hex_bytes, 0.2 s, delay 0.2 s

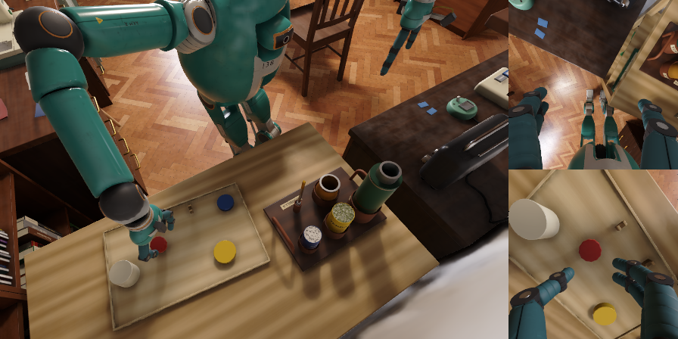R -264 655 207, -5 100 2, 24 0 97, 55, tips 0 -36 145, 12 36 147, -12 36 146. L 375 450 647, 0 100 0, -61 -1 -79, 126, tips 0 75 145, 12 -74 147, -12 -74 147. Base. Camera 742, -3 84 53, 100 3 0

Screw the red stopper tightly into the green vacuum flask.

8337F38158047E5840901800800800800800800800800800800800800800800800000800800800800800800800800800800800800
